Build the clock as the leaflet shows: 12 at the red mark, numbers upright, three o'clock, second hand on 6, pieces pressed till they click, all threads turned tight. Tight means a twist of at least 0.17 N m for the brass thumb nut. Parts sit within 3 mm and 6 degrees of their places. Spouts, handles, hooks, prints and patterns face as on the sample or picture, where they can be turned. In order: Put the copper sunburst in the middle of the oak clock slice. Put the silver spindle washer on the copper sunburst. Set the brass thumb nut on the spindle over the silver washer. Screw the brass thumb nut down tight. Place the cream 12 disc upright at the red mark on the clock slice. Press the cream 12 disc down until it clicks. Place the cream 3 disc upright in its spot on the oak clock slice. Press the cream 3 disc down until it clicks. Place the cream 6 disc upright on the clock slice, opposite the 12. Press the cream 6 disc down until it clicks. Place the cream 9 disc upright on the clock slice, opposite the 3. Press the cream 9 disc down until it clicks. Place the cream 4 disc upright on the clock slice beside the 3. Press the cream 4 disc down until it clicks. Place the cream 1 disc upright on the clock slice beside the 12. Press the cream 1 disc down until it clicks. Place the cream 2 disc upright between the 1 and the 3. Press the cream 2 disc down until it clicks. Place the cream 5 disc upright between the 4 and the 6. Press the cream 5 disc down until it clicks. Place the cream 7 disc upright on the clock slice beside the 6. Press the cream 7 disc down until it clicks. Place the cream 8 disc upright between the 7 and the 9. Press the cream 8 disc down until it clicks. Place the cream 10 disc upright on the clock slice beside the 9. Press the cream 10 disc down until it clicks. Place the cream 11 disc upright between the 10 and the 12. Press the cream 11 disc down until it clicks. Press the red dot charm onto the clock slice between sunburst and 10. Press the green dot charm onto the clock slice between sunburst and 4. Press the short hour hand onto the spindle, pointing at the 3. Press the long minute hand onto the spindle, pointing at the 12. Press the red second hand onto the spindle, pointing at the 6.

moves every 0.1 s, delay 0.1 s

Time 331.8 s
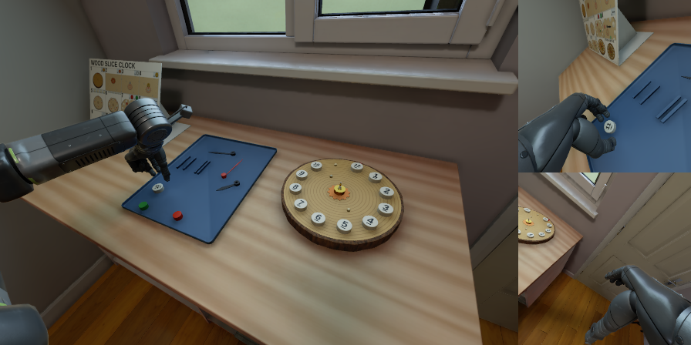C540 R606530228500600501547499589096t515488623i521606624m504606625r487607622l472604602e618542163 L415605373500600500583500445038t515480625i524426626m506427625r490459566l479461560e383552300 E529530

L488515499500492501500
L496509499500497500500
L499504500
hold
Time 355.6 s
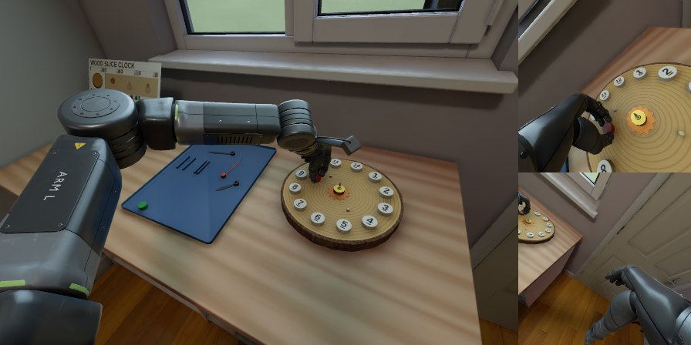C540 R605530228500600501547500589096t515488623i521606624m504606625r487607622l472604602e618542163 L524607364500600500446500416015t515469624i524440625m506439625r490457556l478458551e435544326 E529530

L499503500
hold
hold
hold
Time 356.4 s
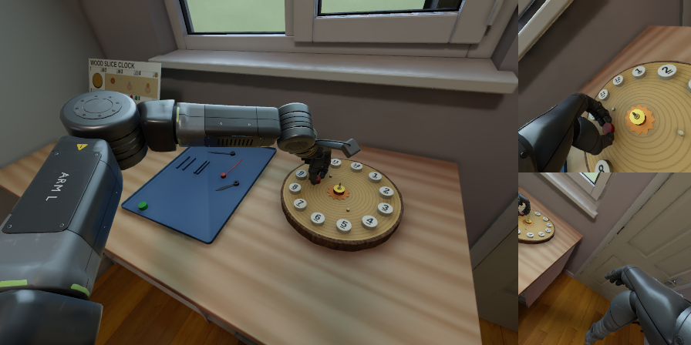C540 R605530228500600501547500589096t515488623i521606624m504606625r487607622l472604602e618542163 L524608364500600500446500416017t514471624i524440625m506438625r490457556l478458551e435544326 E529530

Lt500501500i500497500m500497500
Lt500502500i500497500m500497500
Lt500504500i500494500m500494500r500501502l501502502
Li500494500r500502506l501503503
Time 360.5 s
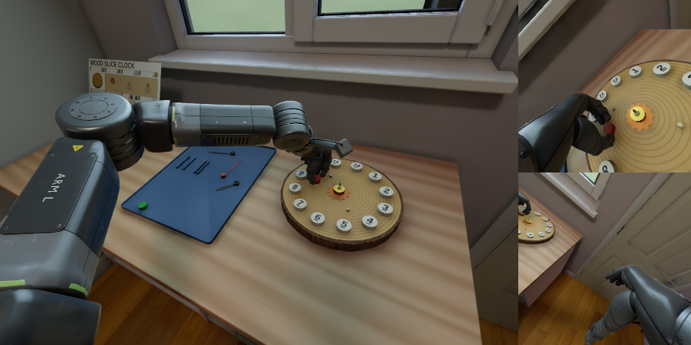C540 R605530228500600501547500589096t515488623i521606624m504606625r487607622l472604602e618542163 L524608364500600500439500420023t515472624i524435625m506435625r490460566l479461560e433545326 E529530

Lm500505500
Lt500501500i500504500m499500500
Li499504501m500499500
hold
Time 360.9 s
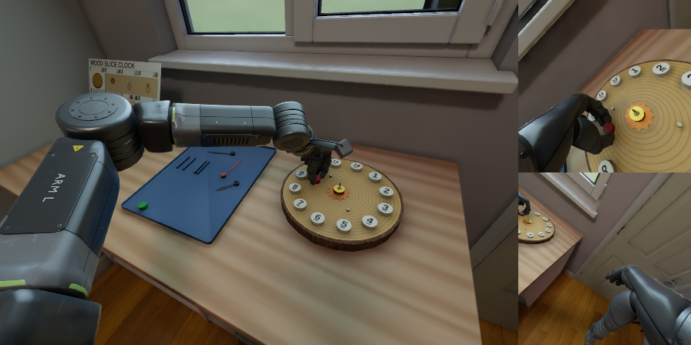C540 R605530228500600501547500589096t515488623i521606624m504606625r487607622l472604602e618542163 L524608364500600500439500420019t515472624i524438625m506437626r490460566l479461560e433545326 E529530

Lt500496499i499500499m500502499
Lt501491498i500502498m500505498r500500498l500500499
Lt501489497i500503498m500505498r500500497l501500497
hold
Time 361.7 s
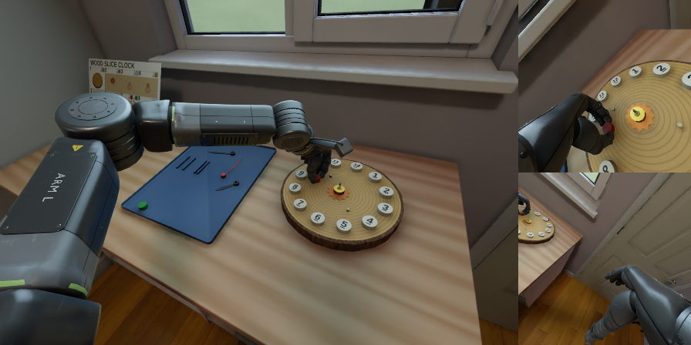C540 R605530228500600501547500589096t515488623i521606624m504606625r487607622l472604602e618542163 L524608364500600500439500420016t515470624i524440625m507438625r490460561l479461555e433545326 E529530

L509481502500507500500l500500498
L521485506500515500500e515497501
L525496507500518500500t501486496r500499498l500499498e522503503
L521506506500516500500t501485495i498507498m499508497e518509503
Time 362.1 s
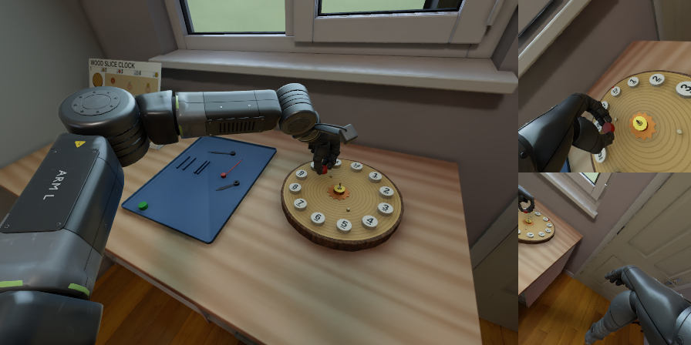C540 R605530228500600501547500589096t515488623i521606624m504606625r487607622l472604602e618542163 L531602367500600500427500432015t515469624i524440625m507438625r490460558l479460553e438543327 E529530

L511510503500509499500t501483495m499509497e512510503
L504508501501504499500t502482494i498508497r499499499l500499499
hold
L498501499500500500500i499509497m500510496l500499499
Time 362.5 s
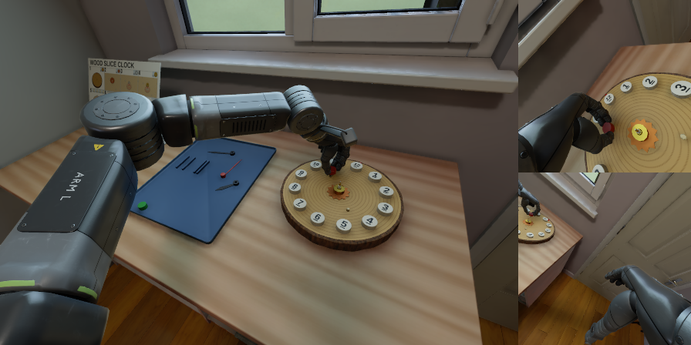C540 R605530228500600501547500589096t515488623i521606624m504606625r487607622l472604602e618542163 L534605367500600500421500439015t515469624i524440625m506438625r490459557l478459551e441546327 E529530

Lr500499499
hold
hold
hold
hold
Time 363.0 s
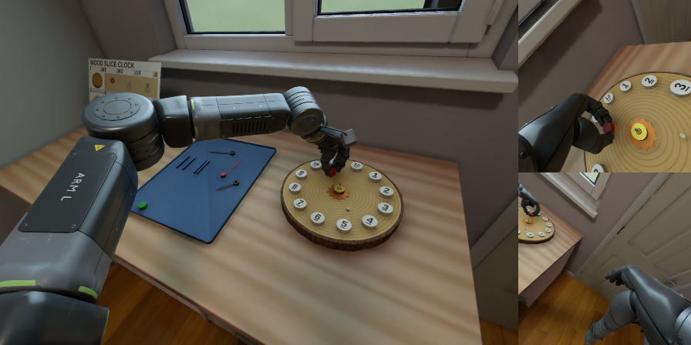C540 R605530228500600501547500589096t515488623i521606624m504606625r487607622l472604602e618542163 L534605367500600500421500439015t516469624i524440625m507438625r490458556l478458551e441546327 E529530

hold
L499500500
L499502500
L499504499
L499505499
L499506500
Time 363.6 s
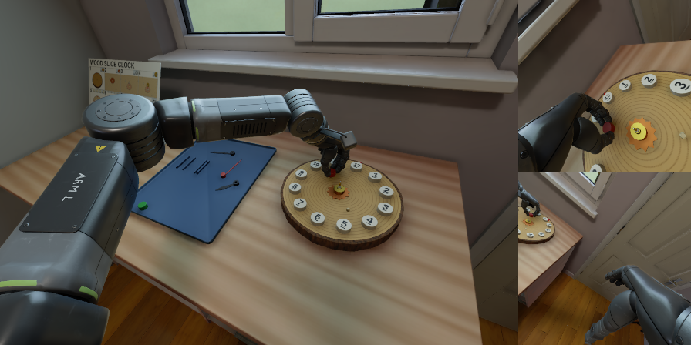C540 R605530228500600501547500589096t515488623i521606624m504606625r487607622l472604602e618542163 L534607367500600500421500439015t516469624i524440625m507438625r490458556l478458551e441547327 E529530

L499508500
L499507500
L499508500
L499507500
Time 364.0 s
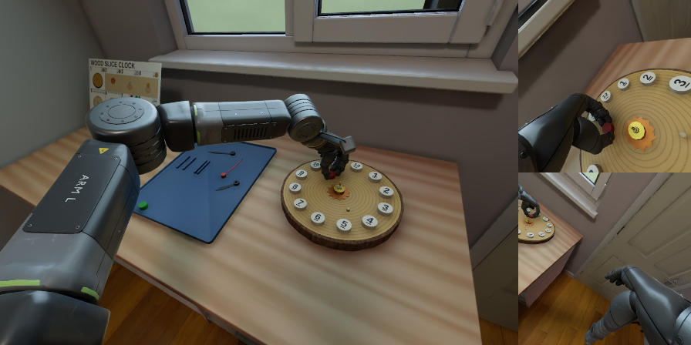C540 R605530228500600501547499589096t515488623i521606624m504606625r487607622l472604602e618542164 L535609368500600500421500439015t516470624i524441625m507439625r490458556l478458551e441548328 E529530

Lt501481494i498506498r500499500
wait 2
L498503500
L498500500t501485496i499505499m499506498
L499500500t500495499i500502500m500502500
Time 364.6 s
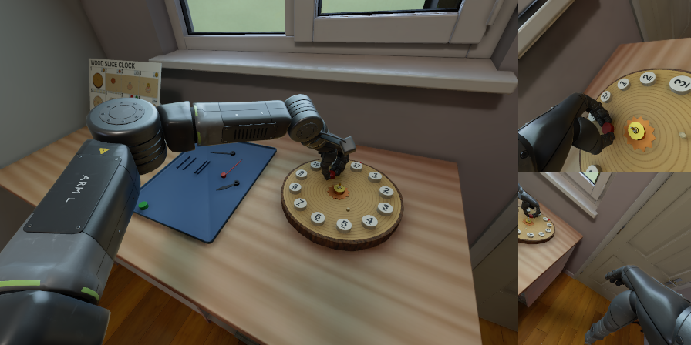C540 R605530228500600501547500589096t515488623i521606624m504606625r487607622l472604602e618542164 L535609368500600500421500439015t515470624i523441625m507440624r490457556l478458551e441548328 E529530

L499499500t500501500i500500499m500499500
Lt500501500i500499500
L498499500t500501500i500498500m500498500
Lt500502500i500497500m500498500
Lt500505500i500493500m500493500r500501501l500501501
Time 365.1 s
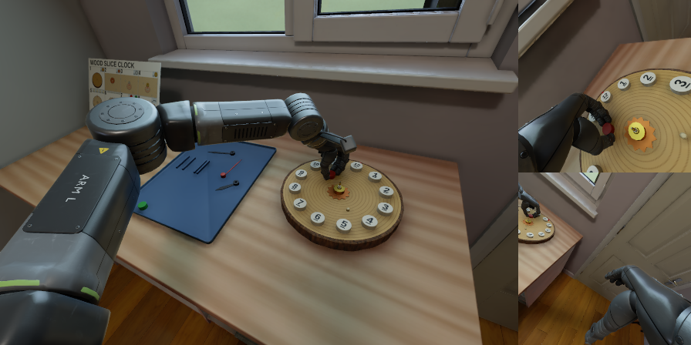C540 R605530228500600501547500589096t515488623i521606624m504606625r487607622l472604602e618542163 L534609367500600500421500439019t515473625i524440625m506438625r490457556l478458551e441548328 E529530

Li500492500r500500503
Lt500502500r500501504l500501504
Lr500503505
L499497499t500499500r500502506l501501506
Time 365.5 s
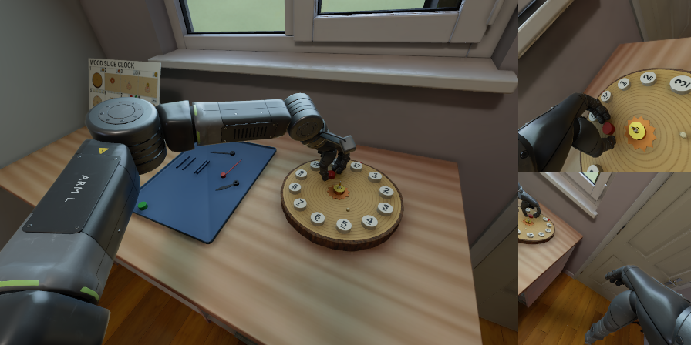C540 R605530228500600501547500589096t515488623i521606624m504606625r487607622l472604602e618542163 L534609367500600500421500439031t515477625i524431625m506432625r490458560l478460553e441548327 E529530

L499496499r500501505
L497491499m500499501l501501504
L493484499500501500500r500500502l500500502
L480480499500504500500e481490497
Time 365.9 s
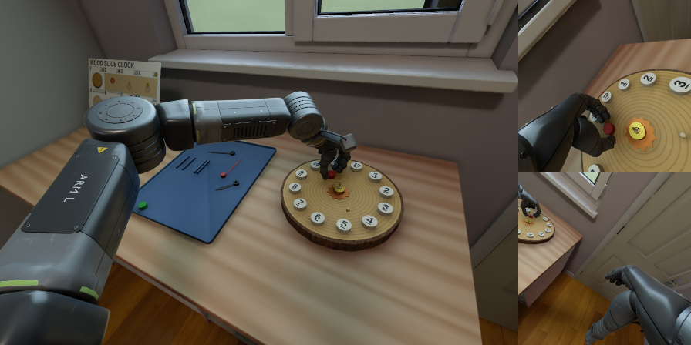C540 R605530228500600501547500589096t515488623i521606624m504606625r487607622l472604602e618542163 L534607367500600500421500439030t515476625i524431625m506431625r490460565l479461558e441547327 E529530

L463481497500508500500
L446484496500510500500
L434488494500512500500
L430491494500514500500
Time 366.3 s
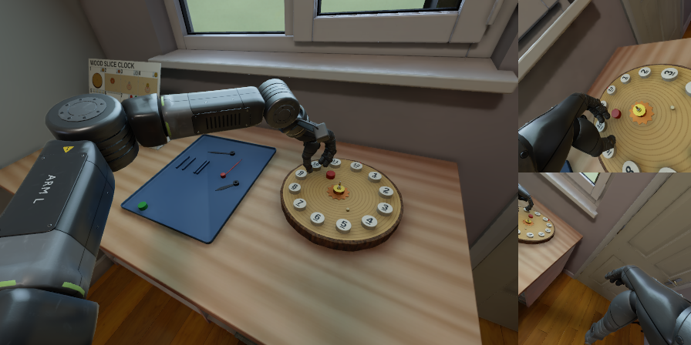C540 R605530228500600501547500589096t515488623i521606624m504606625r487607622l472604602e618542163 L518599366500600500415500448031t515476625i524431625m506430626r490460566l479461559e420546324 E529530

L428494494499514500500e441510477
L429496494499514500500e445510473
L428497494499514500500e450512471
L427498494500515500500e456512470
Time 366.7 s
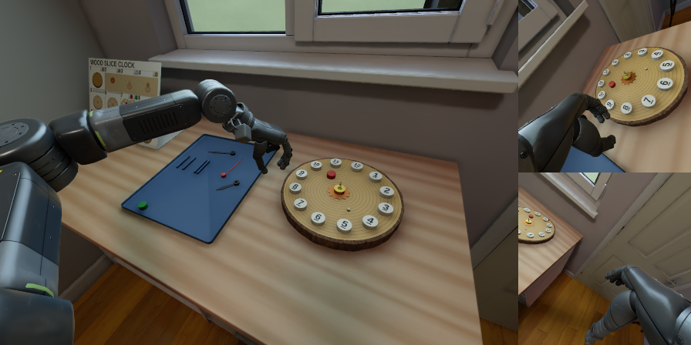C540 R605530228500600501547500589096t515488623i521606624m504606625r487607622l472604602e618542163 L492597364500600501407501463031t515476625i524431625m506430626r490460566l479461559e403549316 E529530

L427499493500515500500
L427501493499514501500
L428503494499514501500
L428503495499514501500
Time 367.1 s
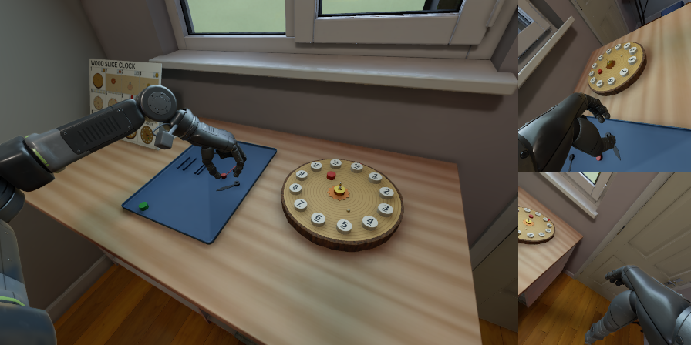C540 R606530228500600501547499589096t515488623i521606624m504606625r487607622l472604602e618543163 L463598361501600501402501482031t515476625i524431625m506430626r490460566l479461559e386554303 E529530

L428505494499514500500
L429507494500514500500
L429509495500514501500
L433512495499513501500
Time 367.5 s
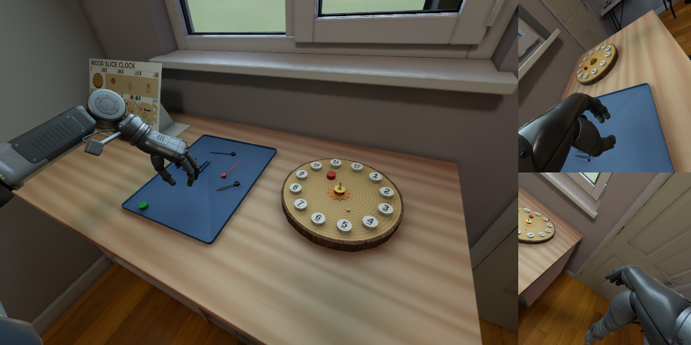C540 R606530228500600501547499589096t515488623i521606624m504606625r487607622l472604602e618542163 L430600358501600501400501505031t515476625i524431625m506430626r490460566l479461559e377558291 E529530

L441515495499512501500
L454518496499509501500
L469520498500506501500
L485517499500503501500
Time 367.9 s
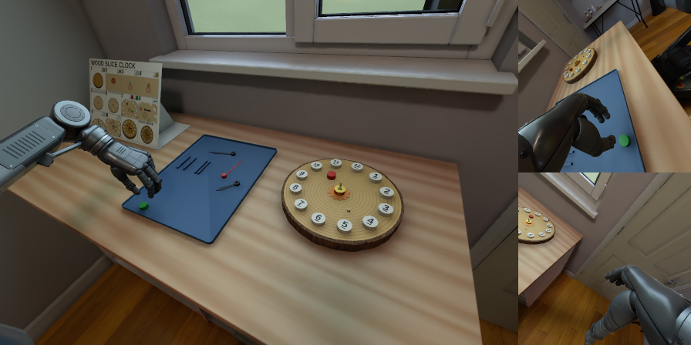C540 R606530228500600501547499589096t515488623i521606624m504606625r487607622l472604602e619542163 L410606356501600500402501518031t515476625i524431625m506430626r490460566l479461559e376558289 E529530

L495510500
hold
L501500499
hold
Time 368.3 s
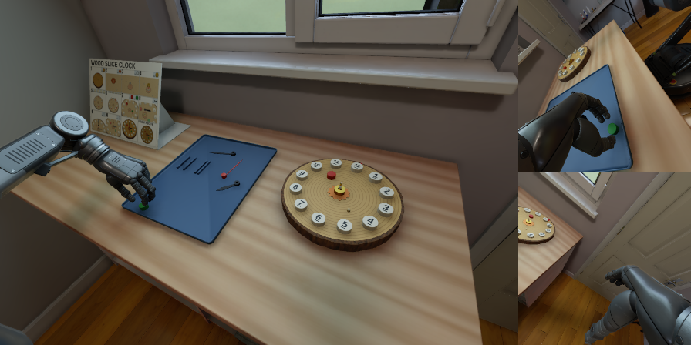C540 R606530228500600501547499589096t515488623i521606624m504606625r487607622l472604602e619542163 L405611356500600500402500521031t515476625i524431625m506430626r490460566l479461559e376559290 E529530

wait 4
L501499500
L502499500
hold
hold
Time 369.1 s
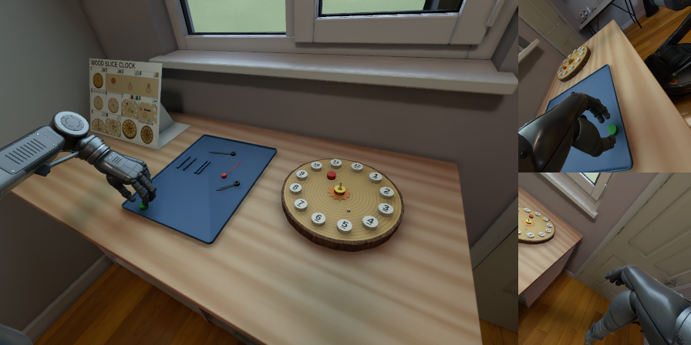C540 R606530228500600501547499589096t515488623i521606624m504606625r487607622l472604602e619542163 L406611356500600500402500521031t515476625i524431625m506430626r490460566l479461559e376559289 E529530

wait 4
L500501500
L500503500
L501507499
L501510499t500497500i500501501m500504500
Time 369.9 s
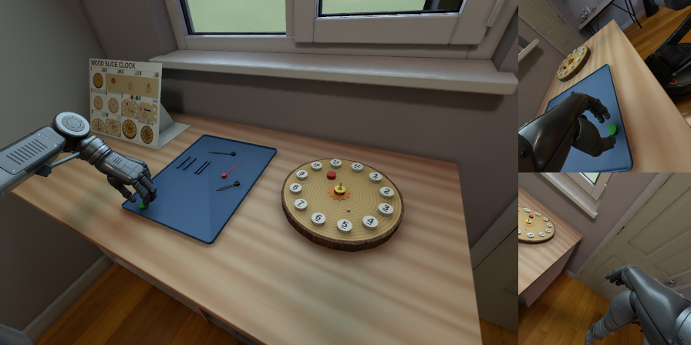C540 R606530228500600501547499589096t515488623i521606624m504606625r487607622l472604602e619542163 L406612356500600500402500521031t515476625i524431625m506430626r490460566l479461559e376559290 E529530

L500509499t500494500i500503501m500506500
L500505500i500504501m500506500
Lt500495500i500506500m500506500
Lt500496500i500507500m500506500
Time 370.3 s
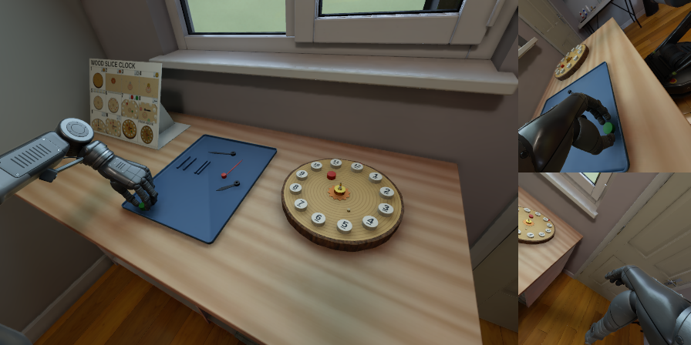C540 R606530228500600501547499589096t515488623i521606624m504606625r487607622l472604602e619542163 L406615356500600500402500521022t515471625i524433626m506435626r490460566l479461559e376559290 E529530

Lt499500500i500507500m500501500
Lm500500499
Lt500491497i499504498m500505497r500500499
Lt502483495i499505497m499508497r500500497l500500497
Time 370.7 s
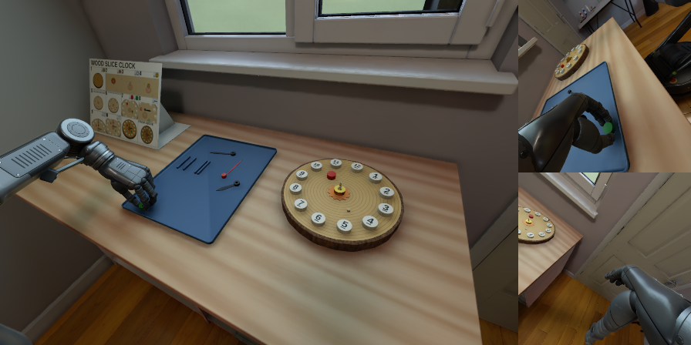C540 R606530228500600501547499589096t515488623i521606624m504606625r487607622l472604602e618542163 L406615356500600500402500521019t515472625i524439626m506438626r490460566l479461559e376559290 E529530

Lt502484496l501500497
Lt502484496i499507498r500500497
Lt502486496m500508497r500500497l501499498
Lr500500497l501500498
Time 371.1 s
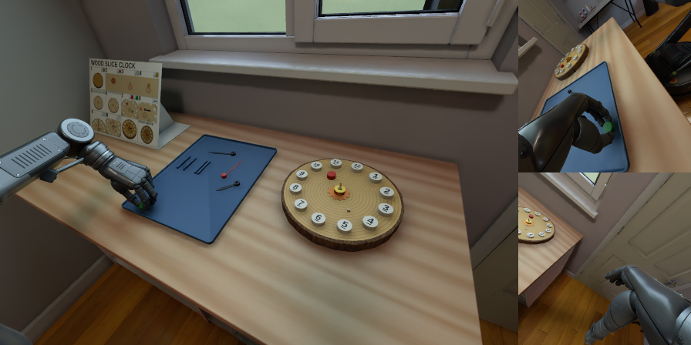C540 R606530228500600501547499589096t515488623i521606624m504606625r487607622l472604602e619542163 L406615356500600500402500521015t515469624i524438626m506439626r490460563l479461556e376559290 E529530

L500497500r500500497l500500498
L501491500t501486496r500500497l500500498
L502482499
L512475498500499500500r500499498l500499498
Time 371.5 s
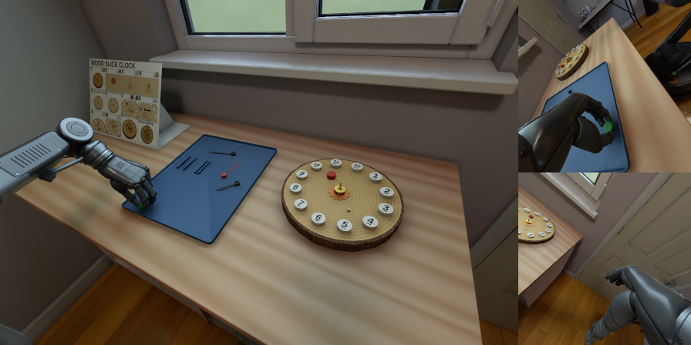C540 R606530228500600501547499589096t515488623i521606624m504606625r487607622l472604602e619542163 L406614356500600500402500521015t516469624i524438626m506439625r490460560l479460554e376559290 E529530

L528473495500498500500
L546475493500496500500
L557480492500495500500i498508497r499499499l500499499
L564484491500494500500
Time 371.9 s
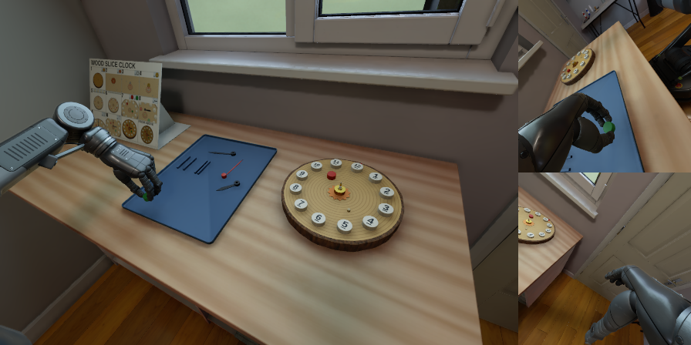C540 R606530228500600501547499589096t515488623i521606624m504606625r487607622l472604602e619542163 L416604354500600500402500518015t516469624i524438626m506439625r491459558l479459552e375558289 E529530

L565488490500494500500t500485495r500499499l500499499
L567490490500494500500t501484495m500508497r500499499
L567492490500494499500t501482494i498510497m500509496
L567493490500493499500t501480493m500510496r500499499
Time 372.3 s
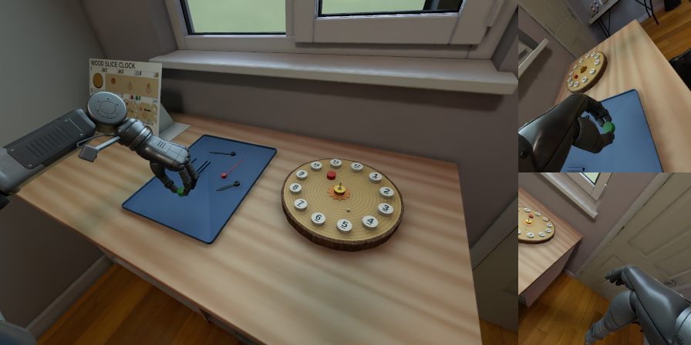C540 R606530228500600501547499589096t515488623i521606624m504606625r487607622l472604602e618542163 L446599351499600500400499509015t516469624i524439625m506439625r490458557l478458551e379558295 E529530

L567495490500493499500e519493524
L567496490500493499500
L566497490500494500500i498511496
L567499489500494500500
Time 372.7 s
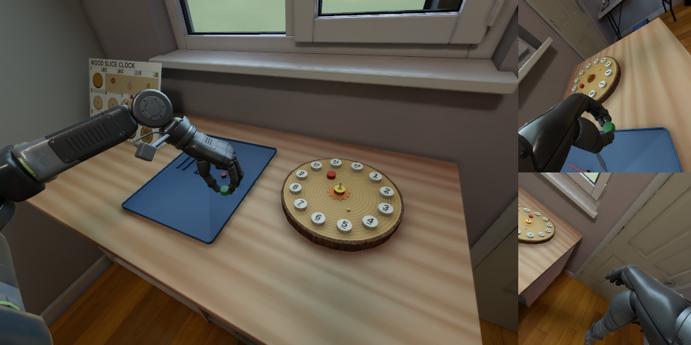C540 R606530228500600500547500589096t515488623i521606624m504606625r487607622l472604602e618542163 L470597347500600500400500500015t516469624i524438626m507439626r490458556l478458551e386555303 E529530

L566499490500493499500
L566500490500493499500
L565501490500494499500e548489527
L566502490500494500500
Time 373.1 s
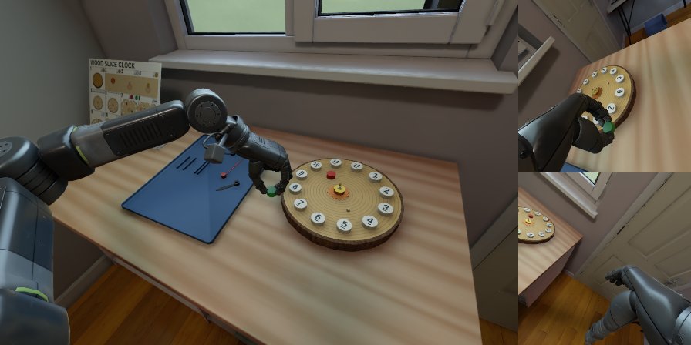C540 R605530228500600501547499589096t515488623i521606624m504606625r487607622l472604602e618542163 L501597343500600499400500491015t515469624i524439625m507439626r490458556l478458551e407552319 E529530

L565503491501493500500
L561506491501493500500
L556509492501494499500
L541512494500496499500e538498507
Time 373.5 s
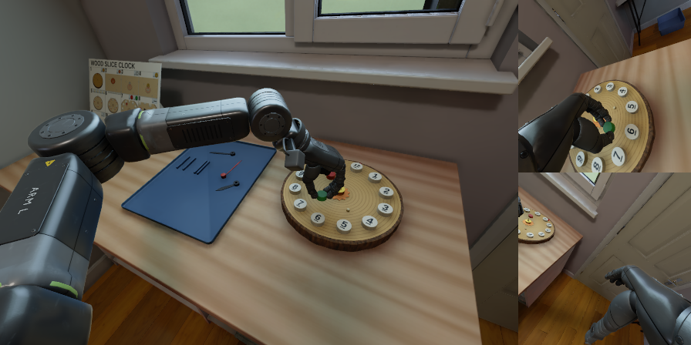C540 R605530228500600500547500589096t515488623i521606624m504606625r487607622l472604602e618542163 L525599340499600500401499483015t515469624i524439625m507439626r490458556l478458551e424550325 E529530

L526515496500497499500e526502504
L511513499
L502509500
L499504500
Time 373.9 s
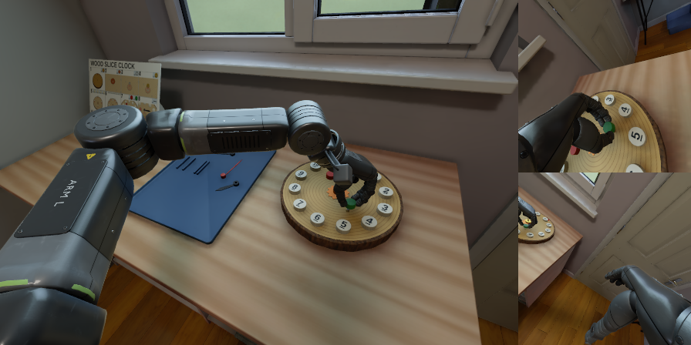C540 R605530228500600501547500588096t515488623i521606624m504606625r487607622l472604602e618542163 L538605338500600500402500479015t515469624i524439625m507439626r490458556l478458551e436551328 E529530

hold
hold
hold
hold
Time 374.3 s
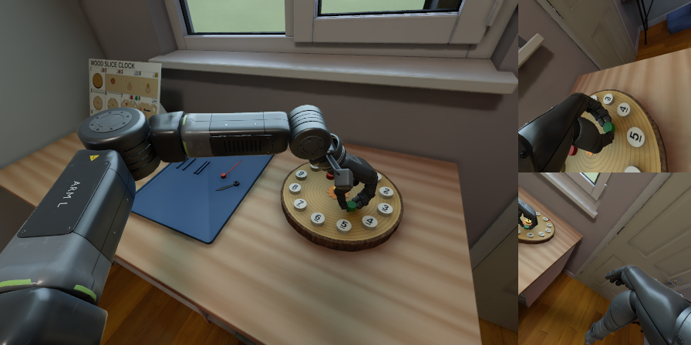C540 R605530228500600501547500589096t515488623i521606624m504606625r487607622l472604602e618542163 L538606338500600500402500478015t515469624i524439625m507439626r490458556l478458551e436551328 E529530

L498498500
L497498500
L497498500
hold
hold
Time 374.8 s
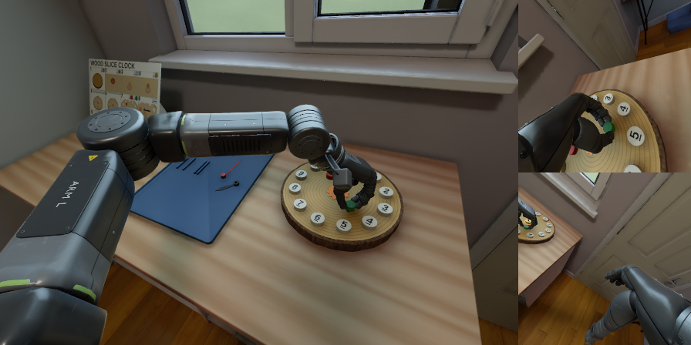C540 R605530228500600501547500589096t515488623i521606624m504606625r487607622l472604602e618542163 L538606338500600500402500478015t515469624i524439625m507439626r490458556l478458551e436551328 E529530

hold
Lm499511495
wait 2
L498501500
L497503500
